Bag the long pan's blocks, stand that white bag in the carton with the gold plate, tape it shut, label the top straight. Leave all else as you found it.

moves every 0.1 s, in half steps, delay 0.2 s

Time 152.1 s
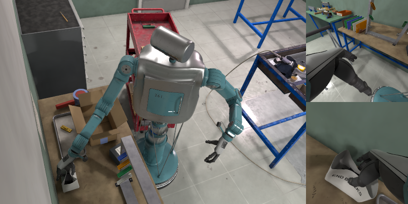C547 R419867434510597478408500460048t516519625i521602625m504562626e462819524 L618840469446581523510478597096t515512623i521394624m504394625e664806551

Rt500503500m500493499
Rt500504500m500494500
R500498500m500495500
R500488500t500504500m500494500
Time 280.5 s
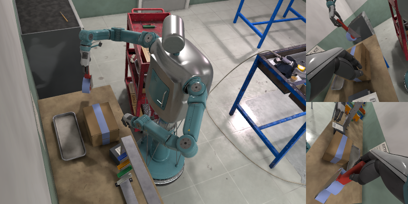C547 R427802581493599511497511401016t516529624i523560625m505561624e471776651 L500835503495599516575514435004t515463624i522444625m504444625e572777432

hold
R498498499500506500500 L494498495500494500500
R497500498502512501500 L484494488500490500500
R495500496500522503500 L470490477500482500500
R492502497499530504500 L456486466500474503500
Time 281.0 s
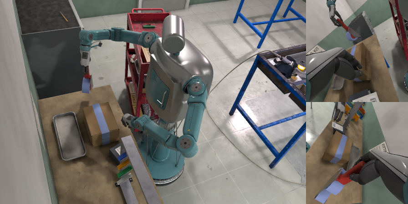C547 R427802581494599511495511401016t516529624i523560625m505561624e471776651 L499835503495599516576514436004t515463624i522444625m504444625e572777432

R492502497499536504500 L449484461500468503500
R494504495499538504500 L446482456500466503500
R494504495500536507500 L444482455500466503500
R496502495500536507500 L444482455502466501500
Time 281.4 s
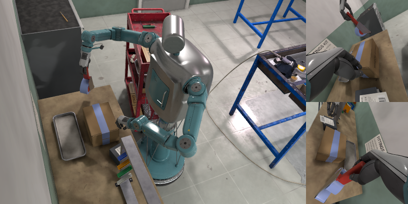C547 R426803581494599512474510404016t516529624i523560625m505561624e472776652 L490833496492599515586515450004t515463624i522444625m504444625e571778433

R499502494498538506500 L444482457502466501500e478500506
R501504496497538508500 L444484457499466502500e477500507
R502504497498536509500 L446484459498468503500e476502509
R505502496498536509500 L452484463500470503500
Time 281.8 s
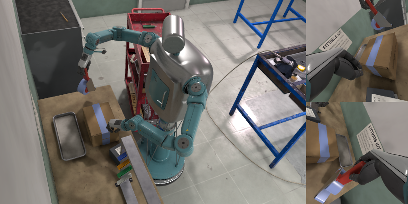C547 R425804580493599513448507415016t516529624i523560625m505561624e473776654 L478829486487598513595516474004t515463624i522444625m504444625e568778434

R509502494497536510500 L465488473500478503500
R509502494497536510500 L479492481499486502500
R511502496499536512500 L490498493
R511504496499536512500 L497498498500498500500
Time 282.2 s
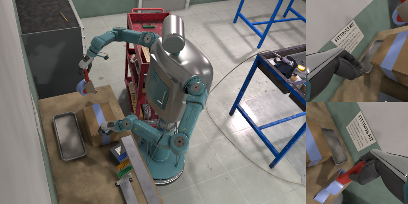C547 R425805579490599513427502432016t516530624i523560625m505561624e474778654 L468826479483598510598517494004t515463624i522444625m504444625e563779436

R514504495497536513500
R515502497497536513500
R517502498497534513500
R518502496497530513500
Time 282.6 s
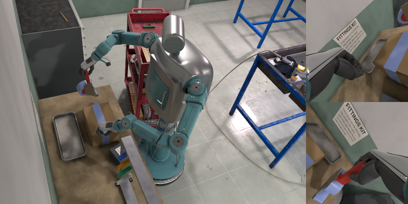C547 R428807578485598515412493454016t516530624i523560625m505561624e473782650 L466825478483598509598517497004t515463624i522444625m504444625e562779436

R514502495498524509500
R508500499501516506500
R503498500500508503500
hold
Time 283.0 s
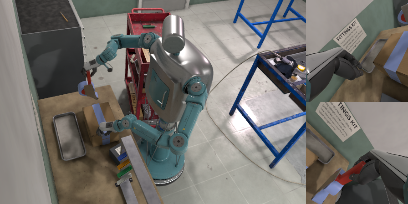C547 R431807577480597516404485475016t516530624i523560625m505562625e472787645 L467825478483598509598517497004t515463624i522444625m504444625e562779436

hold
hold
hold
R500498500
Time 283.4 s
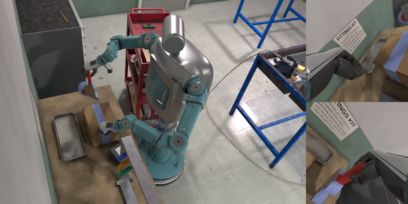C547 R431808577480596517404484478016t516530624i523560625m505562625e472788644 L467825478483598509598517497004t515463624i522444625m504444625e562779436

hold
R500498500
hold
hold
R493504512t505540480i497476489m500489495
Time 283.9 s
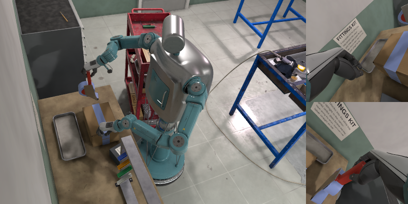C547 R431808577480596517404484478016t516530624i523560625m505562625e472788644 L467825478483598509598517497004t515463624i522444625m504444625e562779436

R488510526t505539481m500490495
R482518539
R480526543i498477490
R489532524t504538482
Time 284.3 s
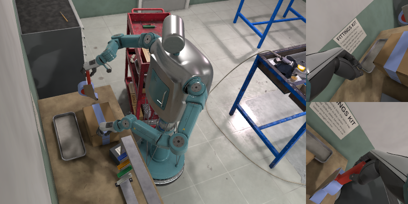C547 R428810582480596517404484478016t516530624i522560625m505562625e475786649 L467825478483598509598517497004t515463624i522444625m504444625e562779436

R501532498i500478491m500491496
R512520471i504479492
R521508453497500500500
R521508440490500497500t503537483i499477490
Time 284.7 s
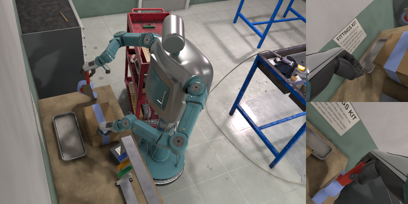C547 R427817584480596517404484478016t517530624i519562626m505561624e477786653 L467825478483598509598517497004t515463624i522444625m504444625e562779436

R514512435482500491500i497476490
R506518436473500487500t504536483i498477490e497526468
R500526437468500486500e503524477
R492534441468504486500
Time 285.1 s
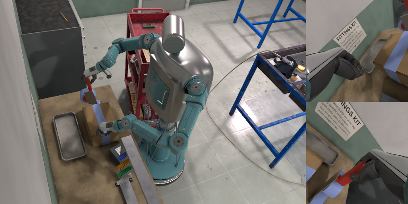C547 R431819571484598507403486480016t514531624i519562626m504562625e476794643 L467825478483598509598517497004t515463624i522444625m504444625e562779436

R483542447468510486500i502478491m501489495
R469546458471520488500
R459546471476528492500
R452540481478532499500t506537483i497475489m500493497
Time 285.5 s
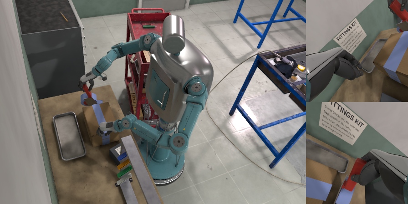C547 R428825557498599484401496490017t515530624i523562626m505561624e476800634 L467825477483598509598517497004t515463624i522444625m504444625e562779436

R446536489482534501500
R444536495484534501500i495473488
R440534499489536501500
R440534507495536504500i494472486
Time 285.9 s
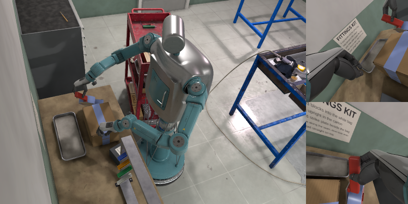C547 R418832554498597474401501512017t517530624i526563626m506561624e476804628 L467825478483598509598517497004t515463624i522444625m504444625e562779436

R441532511498536503500
R442534516498538503500
R442536523498538503500
R445540529495536506500e495498474
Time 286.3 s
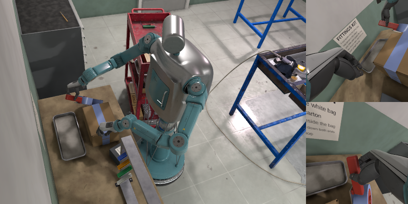C547 R405840555492596472408503538017t517531624i523564626m506561624e476807619 L467825478483598509598517497004t515463624i522444625m504444625e562779436

R448544531493534510500e497500480
R456552534492534514500e507508485
R463558535491532518500t502534485i497470487m499493498
R469558537490530520500
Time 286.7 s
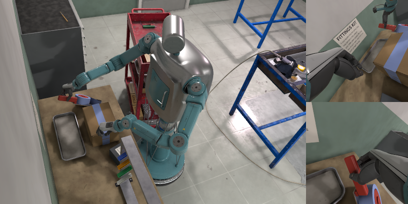C547 R392851562480594471423503564016t519532623i523565626m506561624e475807610 L467825478483598509598517497004t515463624i522444625m504444625e562779436

R475558536491526518500
R483556525496518512500t500533485m500493497
R491552511498510506500
R494548505500506503500t498533485i500470487
